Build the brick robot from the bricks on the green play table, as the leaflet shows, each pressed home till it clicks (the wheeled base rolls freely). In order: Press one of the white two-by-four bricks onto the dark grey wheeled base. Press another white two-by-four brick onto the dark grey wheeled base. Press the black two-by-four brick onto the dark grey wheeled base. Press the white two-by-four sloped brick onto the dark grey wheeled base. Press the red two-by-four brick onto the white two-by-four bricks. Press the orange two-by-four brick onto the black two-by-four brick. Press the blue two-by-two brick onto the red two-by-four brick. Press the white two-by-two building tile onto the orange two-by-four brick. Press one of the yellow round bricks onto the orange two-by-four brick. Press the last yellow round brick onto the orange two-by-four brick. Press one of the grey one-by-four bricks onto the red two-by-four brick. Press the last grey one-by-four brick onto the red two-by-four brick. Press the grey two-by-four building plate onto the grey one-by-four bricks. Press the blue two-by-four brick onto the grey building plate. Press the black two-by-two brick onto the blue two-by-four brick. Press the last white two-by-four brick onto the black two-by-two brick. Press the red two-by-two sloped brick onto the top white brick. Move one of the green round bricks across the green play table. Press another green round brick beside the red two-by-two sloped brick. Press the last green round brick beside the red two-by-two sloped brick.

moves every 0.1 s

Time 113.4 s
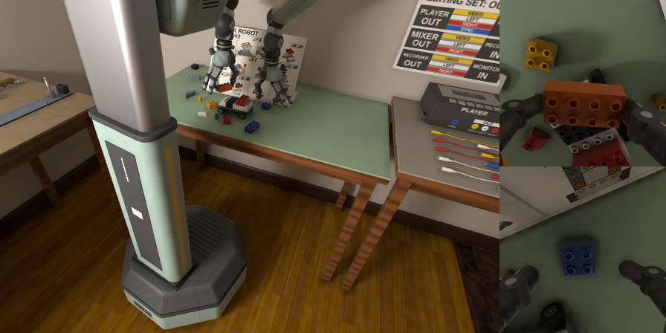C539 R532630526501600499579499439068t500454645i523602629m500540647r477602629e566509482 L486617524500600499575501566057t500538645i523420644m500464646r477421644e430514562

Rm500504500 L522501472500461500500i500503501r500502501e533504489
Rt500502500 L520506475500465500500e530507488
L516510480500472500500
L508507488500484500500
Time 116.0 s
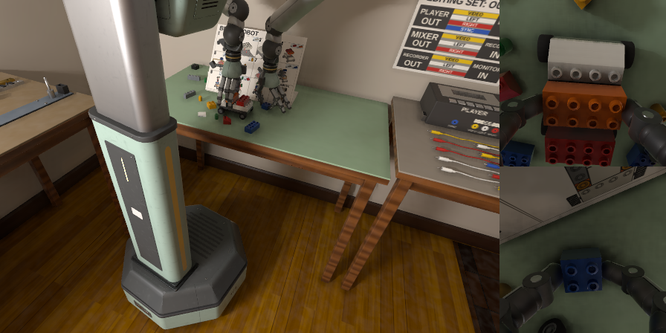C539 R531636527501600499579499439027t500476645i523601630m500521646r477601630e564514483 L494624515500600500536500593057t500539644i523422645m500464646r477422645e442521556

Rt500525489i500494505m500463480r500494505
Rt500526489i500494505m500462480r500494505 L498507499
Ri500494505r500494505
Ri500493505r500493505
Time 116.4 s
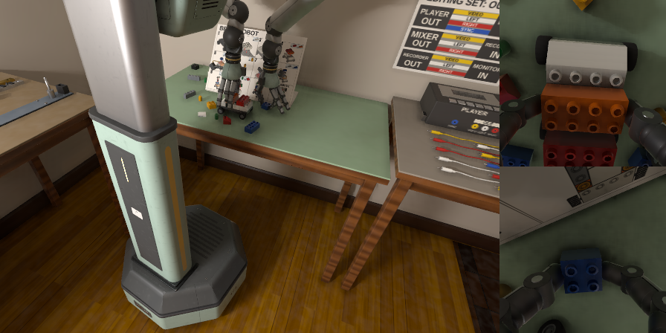C539 R531636527501600499579499439025t500477644i523595636m500520646r477595636e564514483 L494625515500600499536500593056t500539644i523422645m500464646r477422645e442522556

Lt500473493m500539487
R500495500 L498504499t500487498m500520496
R500488500i500496502m500462480r500496502 L498501499t500501500m500500501
R495474496500498499500i500496503r500496503 L499500499
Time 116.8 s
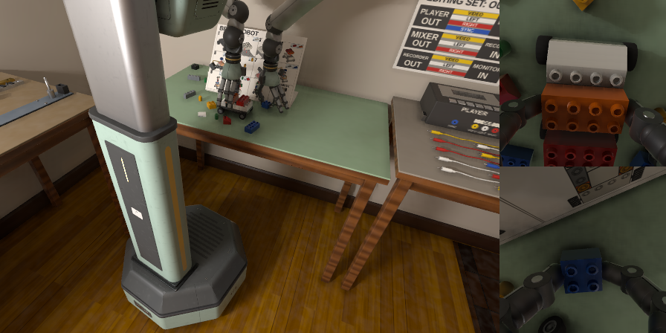C539 R531634527501600499579499439025t500477644i523588640m500520646r477588640e565512483 L494625515500600499536501593058t500540644i523422645m500464646r477422645e442522556

R487460491500496500500i500495503r500495503 Lm500499500
R487464492500497500500 L499500499t500501500
R493484495i500500499r500500499 Lm500500499
R498497498i500500499r500500499 L499493500t500505500i500497499m500495500r500497499
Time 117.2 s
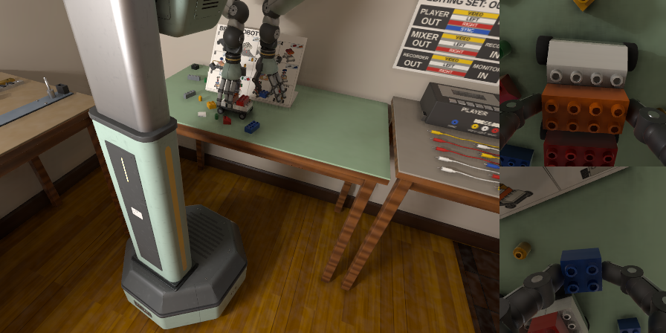C539 R527621524501600500582499442025t500477644i523584643m500520646r477584643e567504482 L494625515500600499536501593062t500541644i523422645m500462646r477422645e442522556

Ri500499500r500499501 L499484500t500508500i500488494m500491500r500487493
Ri500495502r500495502 L490480495500495499500i500486492m500493500r500483490
R499499499500499500500i500494503 L474483488500487498500t500503500i500486492m500496500r500483489e486486509
R489490493500496500500r500499500 L462492483501481497500i500487491r500488491e482489510
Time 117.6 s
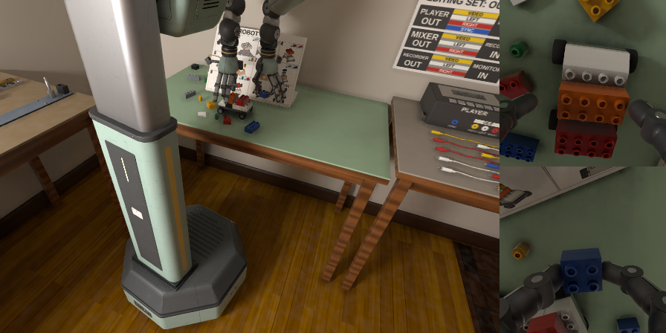C539 R527622524501600499582498443025t500477644i523581644m500520646r477580644e567504482 L489618513501600500527500596076t500548645i523410638m500455646r477407637e439517559

R473475483500492500500r500497501 L457500481500478496500i500489492r500491493e476502507
R462472476500489500500 L458509481499478496500t500499500i500492494r500494495
R456479473500486500500 L458516482500479496500i500495496
R462495476500488499500 L467522486500483497500e470528498
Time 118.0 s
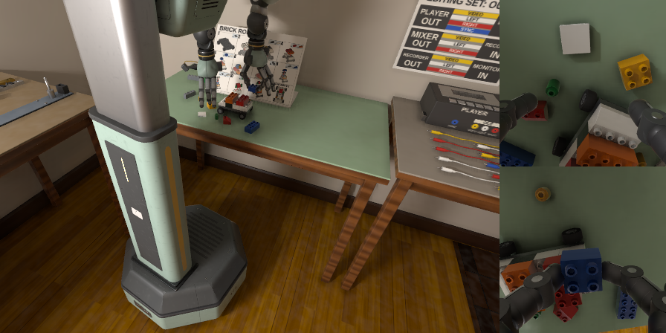C539 R513612515501600500590499457025t500477644i523578645m500520646r477578645e565499485 L471622505507600501494499600076t500548645i523398630m500455646r477398630e427522561

R473510483499492500500 L479525491499489498500e473526496
R486514490499495500500 L489519495500495499500e484517496
R495507496 L496508498500498500500e494507498
Le498501500
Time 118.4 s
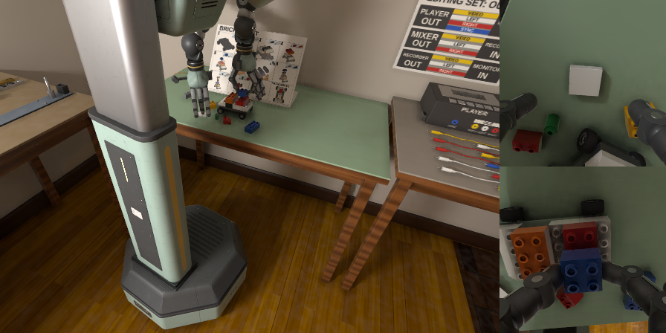C539 R505615511502600499593498464025t500477644i523578645m500520646r477578645e560502488 L465629503509600502484500599075t500548645i523398630m500455646r477398629e420530559

hold
hold
L500499499
hold
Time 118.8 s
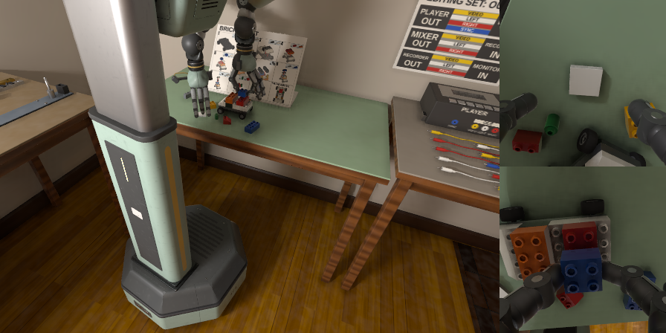C539 R505615511502600499593498464025t500477644i523578645m500520646r477578645e560502488 L465629503509600501483500599075t500548645i523398630m500455646r477398629e420530559

L502499498
hold
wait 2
Lm500499501
Lt500505502m500495502
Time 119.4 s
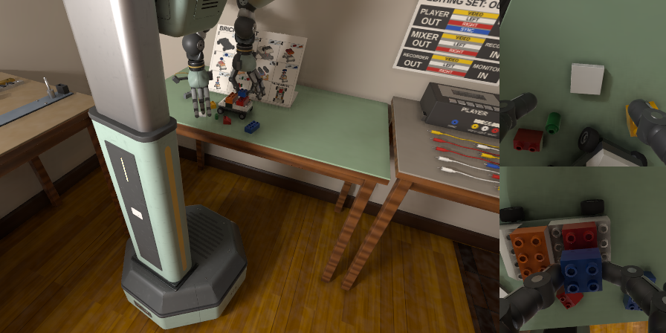C539 R505615511502600499593498464025t500477644i523578645m500520646r477578645e560502488 L465629503509600501483500599076t500548645i523398630m500454647r477398629e421530559

Lt500511503m500485502
Lt500523502m500478501
Lt500522500m500477499
hold
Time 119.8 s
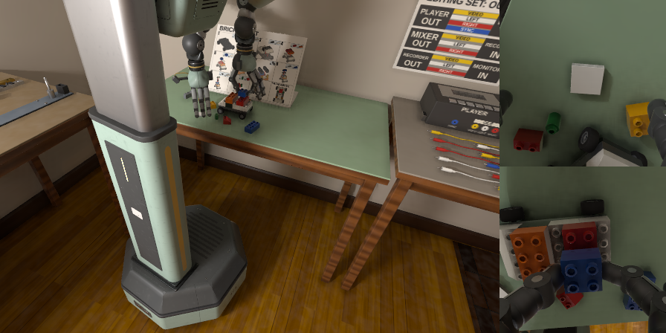C539 R505615511502600499593498464025t500477644i523578645m500520646r477578645e560502488 L465629503509600501483500599115t500566648i523398630m500433648r477398629e421530559

Lt500510497
Lt500506498
Lt500503499
R500500499 Lt500500499m500502500
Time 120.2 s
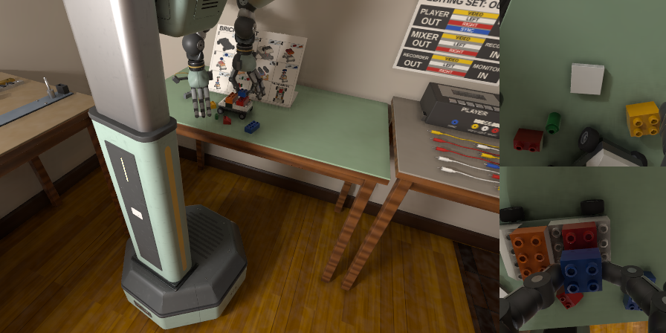C539 R505615511502600499593498464025t500477644i523578645m500520646r477578645e560502488 L465629503509600501483500599126t500575645i523398630m500426647r477398629e421530559

R500503498 Lt500495500m500506500
R500505498 Lt500491500m500509500
R500504498500499500500 Lt500490500m500510500
R499502499 Lt500490499m500510499
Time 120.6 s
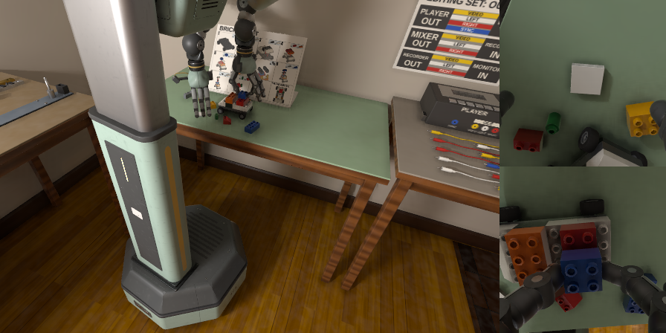C539 R505617510502600499594498465025t500477644i523578645m500520646r477578645e560503488 L465629503509600501483500599112t500566646i523398630m500437647r477398629e421530559

R499502499 Lt500492499m500510499
R500502499 Lt500493499m500510499
R500504499 Lt500494500m500511500
R500506499 Lt500493500m500511500
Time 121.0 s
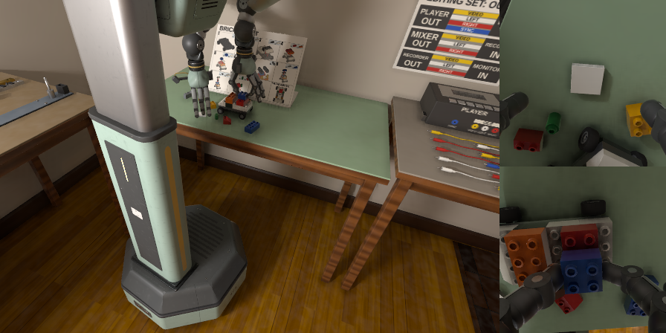C539 R505618510502600499594498465025t500478644i523578645m500520646r477578645e560504488 L465629503509600501483500599091t500558645i523398630m500449646r477398629e421530559

R500508498 Lt500493500m500512496
R501508498 Lt500492500m500512492
Lt500491500m500512488
R501507497 Lt500491499m500511488
